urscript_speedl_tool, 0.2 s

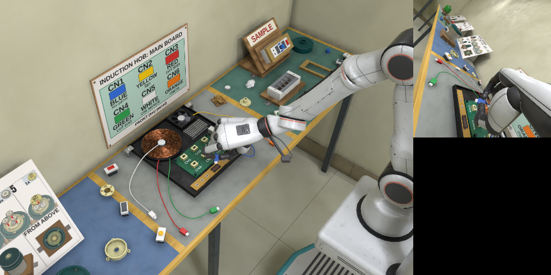R 28 1052 901, -44 88 19, -89 -39 -24, 1, tips 25 51 154, 26 82 156, 9 64 89, -14 61 80, -31 59 73. Base. Camera 1153, 0 73 69, 100 0 0

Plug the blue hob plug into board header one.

speedl(in_tool([-0.088, 0.091, 0.052, -0.18, -0.65, -0.76]), a=5)
rq_move(254)
set_thumb([0.000, 0.000, 0.000])
set_index([0.000, 0.000, 0.000])
set_middle([0.000, 0.000, 0.000])
set_ring([0.000, 0.000, 0.000])
set_little([0.000, 0.000, 0.000])
set_base([0.000, 0.000, 0.00])
